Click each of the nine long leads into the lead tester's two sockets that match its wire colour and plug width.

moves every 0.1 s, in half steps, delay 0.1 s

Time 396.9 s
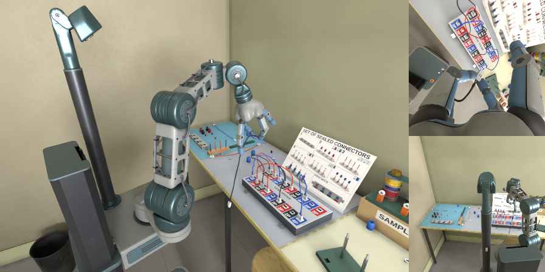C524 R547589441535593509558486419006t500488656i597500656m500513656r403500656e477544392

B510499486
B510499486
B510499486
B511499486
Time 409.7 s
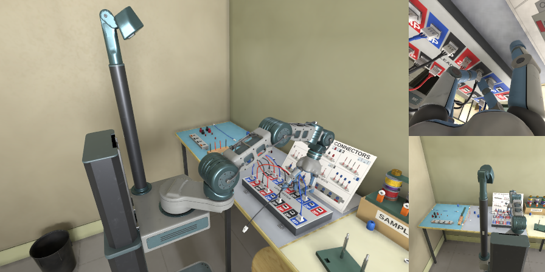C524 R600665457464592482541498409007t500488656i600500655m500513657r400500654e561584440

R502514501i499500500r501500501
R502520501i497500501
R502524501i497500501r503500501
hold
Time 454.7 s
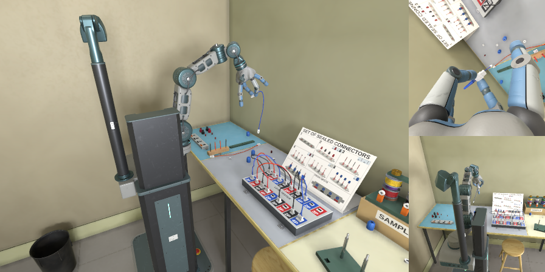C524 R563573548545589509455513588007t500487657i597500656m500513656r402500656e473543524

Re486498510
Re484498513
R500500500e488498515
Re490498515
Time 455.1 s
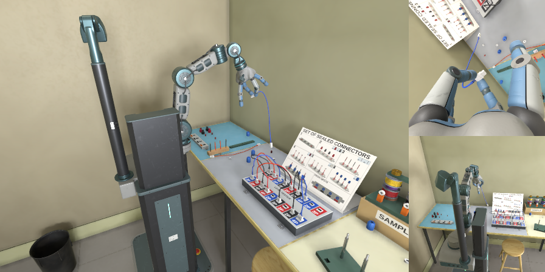C524 R563573548544589509455514588007t500487657i597500656m500513656r402500656e470543527

Re493498519
hold
Re499502519
Re504502523
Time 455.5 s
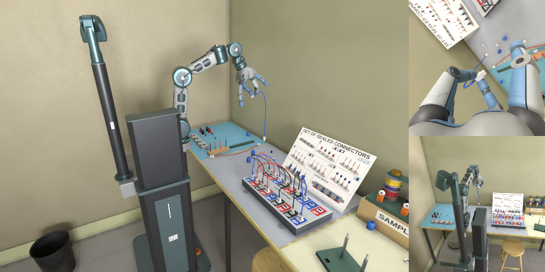C524 R564573548545589509455513588007t500487657i597500656m500513656r402500656e469543531

R499500502
Re510502514
Re516506515
R498518478500504504500
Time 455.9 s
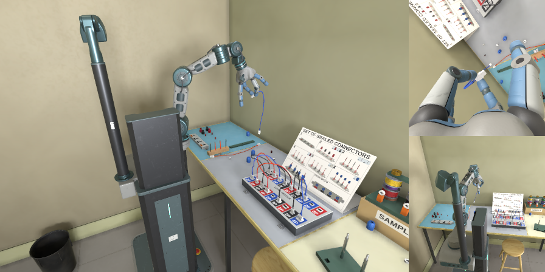C524 R564573548545589509455514588007t500487657i597500656m500513656r402500656e471543535

R494546438498510512500e503504508
R481572416497512520500e497504514
R463590428494510528500e492504521
R447596443492506531500e488504525
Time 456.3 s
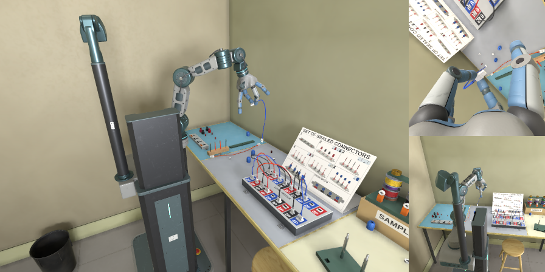C524 R559587534533594504460510591007t500487657i597500656m500513656r402500656e471544537

R433596451494502534500e485506528
R425594456494500534500
R421594459495500535500
R422594462496500528500
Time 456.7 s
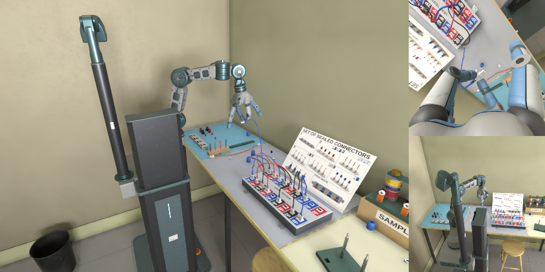C524 R544608525510599502459503591007t500487657i597500656m500513656r402500656e468545541

R426598463497500520500
R427604466496500511500
R430608469
R434610471
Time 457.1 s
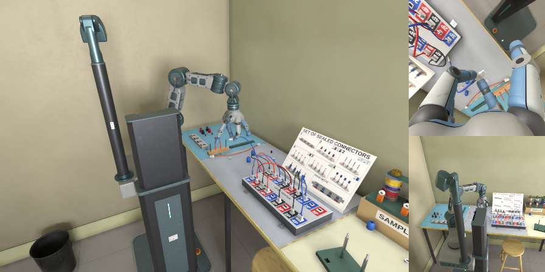C524 R528630517501600501459500591007t500487657i597500656m500513656r402500656e464545543

R436612471
R440612473
R440612473500500500500
R445608475
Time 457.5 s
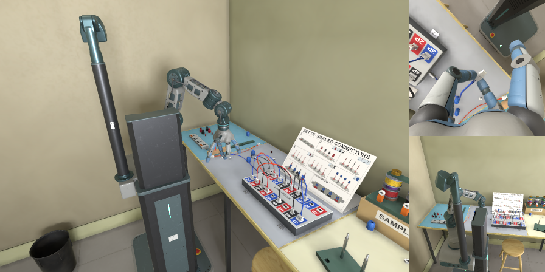C524 R515654511500600501459500591007t500487657i597500656m500513656r402500656e465546540

R452598480
R463584484499500497500
R473568487
R478552491
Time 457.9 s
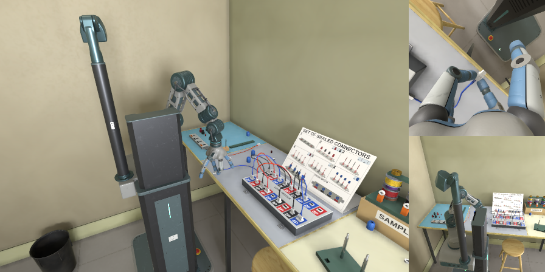C524 R507672508501600501459500591007t500487657i597500656m500513656r402500656e470550533

R485536494
R489524496501500496500
R489516494502502494500
R489514494504502491500
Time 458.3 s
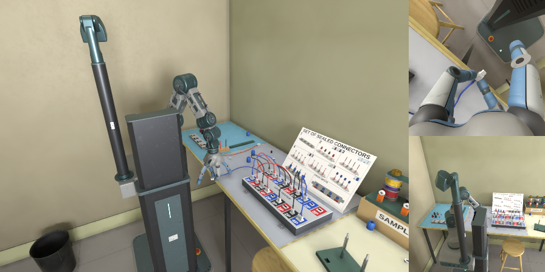C524 R504679506503600502459500591007t500487657i597500656m500513656r402500656e472552529

R494514498504500489500
R498510499504500491500
R500504500502500494500
hold
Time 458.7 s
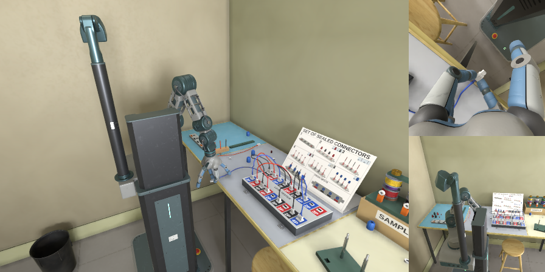C524 R504681506510599504459500591007t500487657i597500656m500513656r402500656e471552526

hold
hold
hold
hold
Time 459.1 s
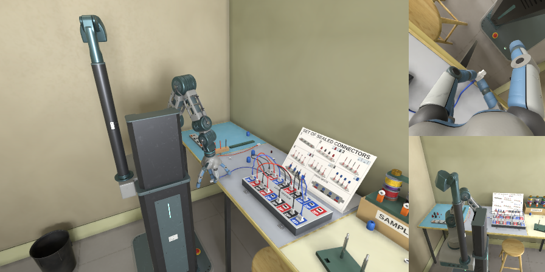C524 R504681506510599504459500591007t500487657i597500656m500513656r402500656e471552526

hold
hold
hold
hold
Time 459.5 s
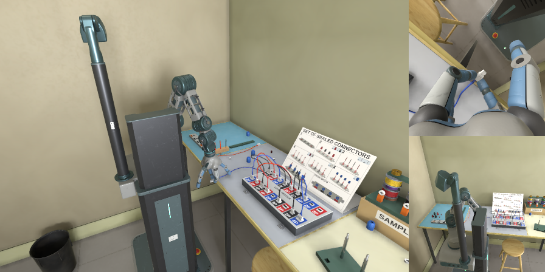C524 R504681506510599504459500591007t500487657i597500656m500513656r402500656e471552526

hold
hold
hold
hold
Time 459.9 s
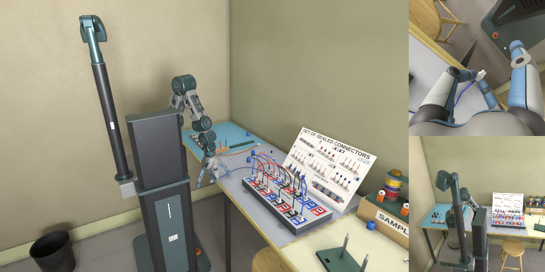C524 R504681506510599504459500591007t500487657i597500656m500513656r402500656e471552526

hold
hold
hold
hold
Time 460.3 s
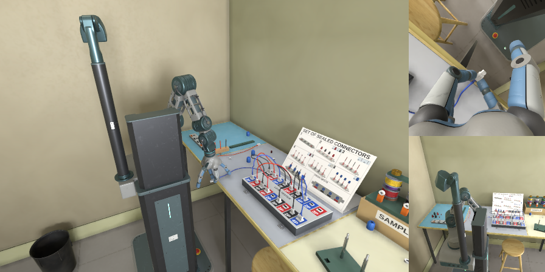C524 R504681506510599504459500591007t500487657i597500656m500513656r402500656e471552526

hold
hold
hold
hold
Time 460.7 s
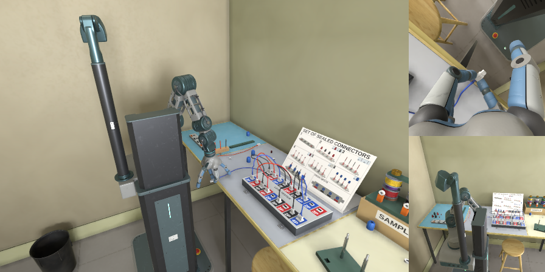C524 R504681506510599504459500591007t500487657i597500656m500513656r402500656e471552526

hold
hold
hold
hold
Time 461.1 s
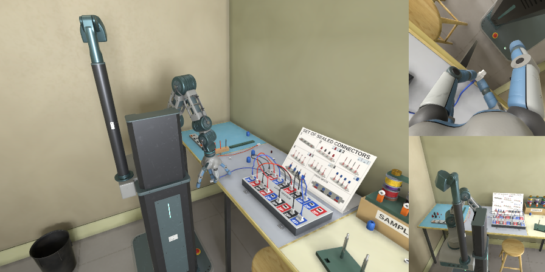C524 R504681506510599504459500591007t500487657i597500656m500513656r402500656e471552526

R500506500501500496500
R502512501505500493500t500508497m500486493
R502516501506500489500t500506497m500489494
R502518501504500489500t500505498m500491496e494516481
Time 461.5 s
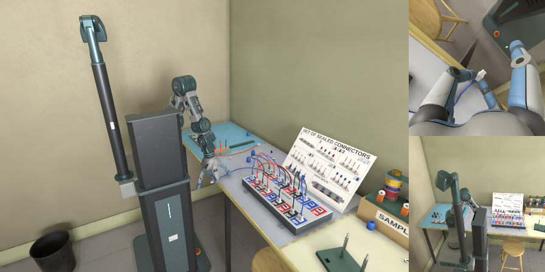C524 R504683506514599507459500591008t500487657i597500656m500513657r402500656e471554523

R504520501505500487500t500504498i501500499m500493496r499500500e493516478
R501520503505500487500t500503499i503500498m500494497r497500498e495518474
R500520500507500488500t500504498i506500497m500495498r495500497e491516473
R500516500506500489500t500503498i507500496m500496498r494500496e489518479
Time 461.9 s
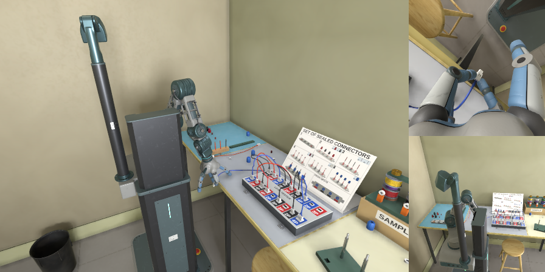C524 R505687507523597510459500591009t500486658i600500654m500514657r400500654e470557518

R500510500503500493500i507500496r493500496e492512486
Rt500503499i507500496m500496498r493500497
R500500500i506500497r494500497
Ri505500497r496500497
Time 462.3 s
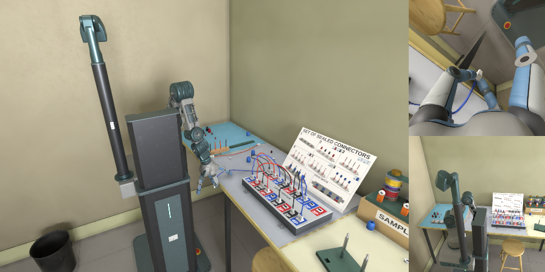C524 R505688507526596512459500591009t500486657i608500650m500514657r391500650e469559516

Rr496500497
Ri502500498r497500498
Ri502500499
Ri502500499
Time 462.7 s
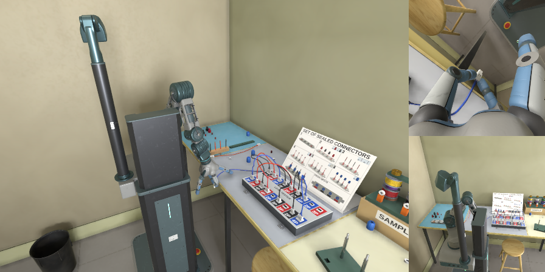C524 R505688507526596512459500591009t500486657i612500648m500514657r388500647e469559516

R498498499499500502500t500508496i502500499m500488494r499500499
R494492498499500504500t500515491i499500501m500477486r501500501
R494480500496500509500t500522486i495500503m500467477r504500503
R494462500494500515500t500522486i494500504r506500504
